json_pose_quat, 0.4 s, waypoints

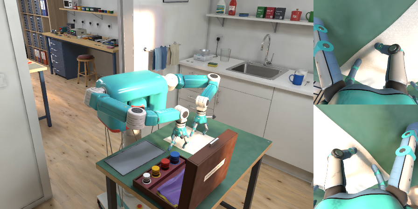R 369 107 13, 0 0 -100, -97 -22 0, 50, tips 0 -35 124, 95 0 110, 0 29 123, -96 0 108. L 325 320 13, 1 0 -100, 98 22 1, 45, tips 0 35 124, 96 0 108, 0 -24 123, -96 0 108. Base. Camera 1324 -772 847, -73 54 -41, 59 81 2
{"right": {"position": [0.369, 0.107, 0.013], "rotation": [0.001, -0.782, 0.623, -0.001], "gripper": 0.050, "thumb": [0.000, -0.035, 0.124], "index": [0.095, 0.000, 0.110], "middle": [0.000, 0.029, 0.123], "ring": [-0.096, 0.000, 0.108]}, "left": {"position": [0.325, 0.320, 0.013], "rotation": [0.003, 0.625, 0.781, 0.002], "gripper": 0.045, "thumb": [0.000, 0.035, 0.124], "index": [0.096, 0.000, 0.108], "middle": [0.000, -0.024, 0.123], "ring": [-0.096, 0.000, 0.108]}, "base": [0.000, 0.000, 0.000]}

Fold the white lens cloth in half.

{"right": {"position": [0.361, 0.104, 0.010], "rotation": [-0.003, -0.782, 0.623, 0.001], "gripper": 0.032, "thumb": [0.000, -0.034, 0.123], "index": [0.097, 0.000, 0.109], "middle": [0.000, 0.022, 0.123]}, "left": {"position": [0.316, 0.317, 0.009], "rotation": [-0.001, 0.625, 0.780, -0.003], "gripper": 0.029, "thumb": [0.000, 0.035, 0.123], "index": [0.097, 0.000, 0.108], "middle": [0.000, -0.016, 0.123], "ring": [-0.097, 0.000, 0.108]}}
